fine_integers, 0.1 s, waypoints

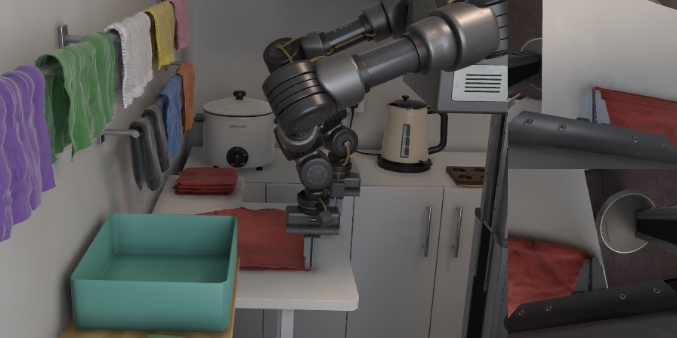R 294 -69 16, 0 0 -100, -100 0 0, 3. L 366 172 15, 0 0 -100, 100 0 0, 3. Base. Camera 469 1525 645, 1 -95 -30, -100 -2 1
29359,-6854,1561,-22155,22191,-14,302,36629,17162,1495,22234,22187,45,311,0,0,0

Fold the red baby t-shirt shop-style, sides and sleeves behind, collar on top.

28599,-6858,2274,-22187,22184,66,582,35823,17169,1999,22268,22141,20,561,0,0,7
